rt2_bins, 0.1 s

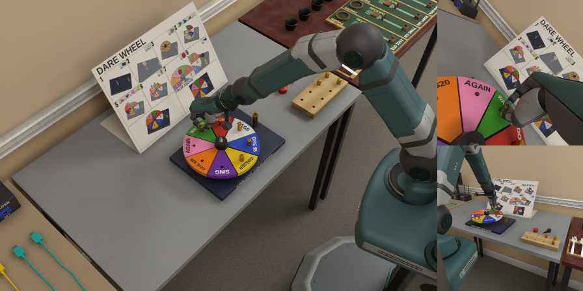R 664 28 86, 9 0 -100, 100 2 9, 1, tips 15 35 123, 16 57 125, 7 45 63. Base. Camera 158 861 1224, 29 -55 -78, -88 -47 -1

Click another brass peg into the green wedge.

0 128 128 129 128 128 128 254 127 119 132 126 138 132 128 128 128 128 128 128
